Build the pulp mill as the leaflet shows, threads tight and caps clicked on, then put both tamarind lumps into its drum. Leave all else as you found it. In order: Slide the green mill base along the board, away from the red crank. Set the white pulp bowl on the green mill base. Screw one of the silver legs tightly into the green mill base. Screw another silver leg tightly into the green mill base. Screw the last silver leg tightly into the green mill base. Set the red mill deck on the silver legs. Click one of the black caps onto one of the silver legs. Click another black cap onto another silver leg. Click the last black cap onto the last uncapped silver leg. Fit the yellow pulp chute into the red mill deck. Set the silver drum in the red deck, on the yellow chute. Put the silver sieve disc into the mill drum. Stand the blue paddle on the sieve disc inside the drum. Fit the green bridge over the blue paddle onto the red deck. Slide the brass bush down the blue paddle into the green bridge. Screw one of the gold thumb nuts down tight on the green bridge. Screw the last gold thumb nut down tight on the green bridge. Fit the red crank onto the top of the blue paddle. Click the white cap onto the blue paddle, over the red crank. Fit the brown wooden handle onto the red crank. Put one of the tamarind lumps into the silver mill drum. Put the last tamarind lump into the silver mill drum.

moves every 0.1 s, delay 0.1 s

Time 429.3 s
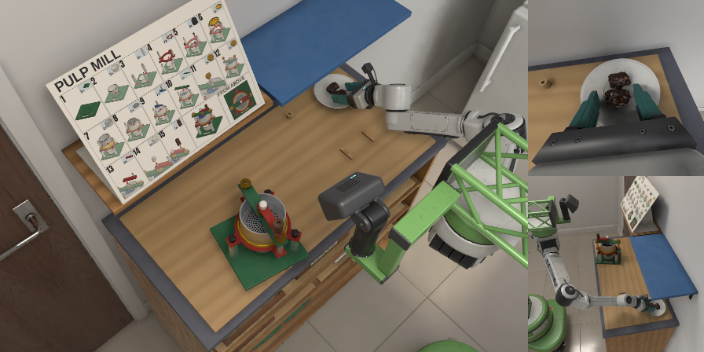C558 R569831537440557556569500573060e655765444

hold
hold
R500499500500500500497
R500499500500500500496
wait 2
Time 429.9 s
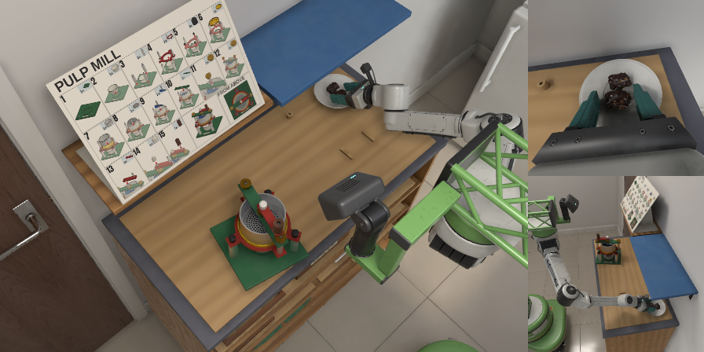C558 R568831538440557556569500573060e654766445

hold
R500500500500500500497
hold
R500500500500500500497
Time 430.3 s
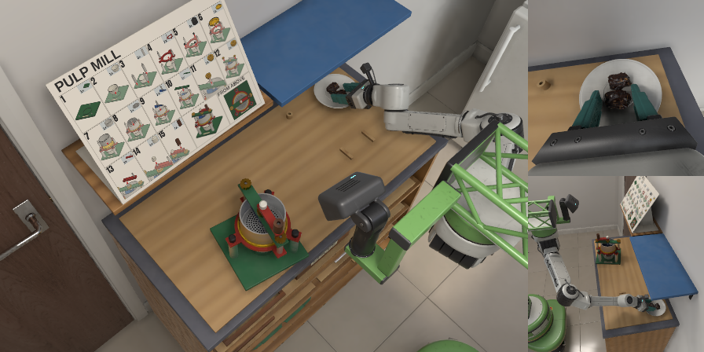C558 R568831538441557556569500573053e654766445

hold
R500500500501500500497
hold
R501499500500500500497
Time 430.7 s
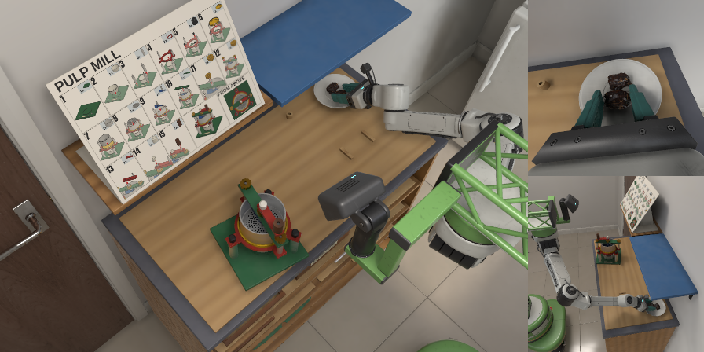C558 R568832538441557556569500573047e654766445

hold
R500499499500500500497
hold
R500500500
